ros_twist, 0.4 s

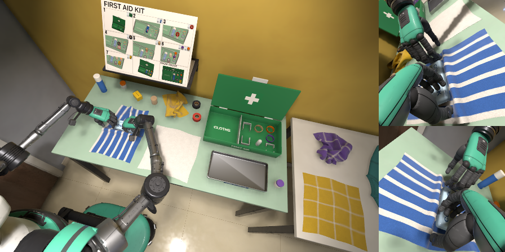R 583 -82 60, 1 3 -100, 18 98 3, 47, tips 15 16 124, 21 78 125, 4 77 126, -12 78 122, -28 81 109. L 588 65 62, 1 -2 -100, -16 99 -2, 42, tips 15 -19 124, 21 -75 126, 4 -76 125, -13 -76 122, -27 -78 109. Base. Camera 177 -457 1019, 48 7 -87, 23 -97 5

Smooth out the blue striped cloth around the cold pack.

right_twist: {linear: {x: 0.000, y: 0.000, z: 0.000}, angular: {x: 0.00, y: 0.00, z: 0.00}}
right_gripper: {position: 0.047}
right_thumb: {thumb_x: 0.000, thumb_y: 0.000, thumb_z: 0.000}
right_index: {index_x: 0.000, index_y: 0.000, index_z: 0.000}
right_middle: {middle_x: 0.000, middle_y: 0.000, middle_z: 0.000}
right_ring: {ring_x: 0.000, ring_y: 0.000, ring_z: 0.000}
right_little: {little_x: 0.000, little_y: 0.000, little_z: 0.000}
left_twist: {linear: {x: 0.000, y: 0.000, z: 0.000}, angular: {x: 0.00, y: 0.00, z: 0.00}}
left_gripper: {position: 0.041}
left_thumb: {thumb_x: 0.000, thumb_y: 0.000, thumb_z: 0.000}
left_index: {index_x: 0.000, index_y: 0.000, index_z: 0.000}
left_middle: {middle_x: 0.000, middle_y: 0.000, middle_z: 0.000}
left_ring: {ring_x: 0.000, ring_y: 0.000, ring_z: 0.000}
left_little: {little_x: 0.000, little_y: 0.000, little_z: 0.000}
cmd_vel: {linear: {x: -0.044, y: 0.000}, angular: {z: -0.005}}
